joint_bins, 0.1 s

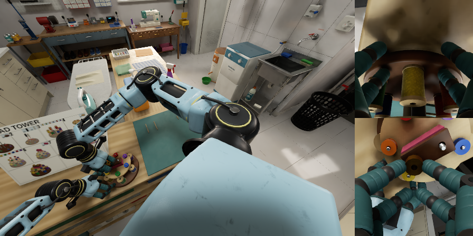R joints 86 23 -106 93 85 -73 -132, 451 -51 136, 0 0 -100, -92 -40 0, 15, tips 19 -15 130, 19 16 130, -19 9 128, -19 -9 128. L joints 76 18 -116 77 -81 41 46, 457 6 26, -4 -35 -94, 99 -11 0, 60, tips 19 38 131, 19 -38 131, -19 -38 131, -19 39 131. Torso joints 889. Base. Head -60 50. Camera 91 -66 685, 32 -55 -77, -86 -51 0

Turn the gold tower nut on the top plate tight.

126 128 131 125 127 126 167 1 128 134 125 128 119 121 128 120 122 128 136 122 128 128 128 128 128 128 128 137 128 128 128 128 128 128 128 128 128 128 128 128 128 128 128 128 128 128
